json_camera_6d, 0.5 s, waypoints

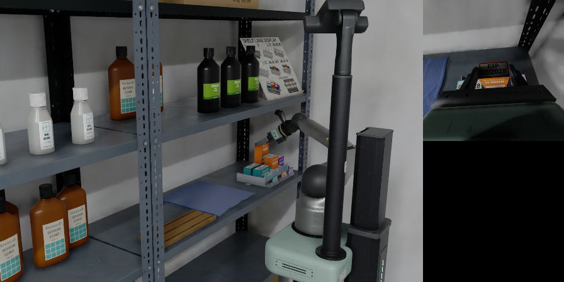R 249 7 2253, -68 43 59, 57 -19 80, 67. Base. Camera 1554, 0 -97 -23
{"arm": {"position": [0.249, 0.007, 2.253], "rotation": [-0.455, -0.882, 0.122, 0.575, -0.187, 0.797], "gripper": 0.067}, "base": [0.000, 0.000, 0.000]}

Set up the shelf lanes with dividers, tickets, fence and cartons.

{"arm": {"position": [0.250, 0.038, 2.260], "rotation": [-0.455, -0.882, 0.121, 0.574, -0.187, 0.797], "gripper": 0.060}, "base": [0.000, 0.000, 0.000]}
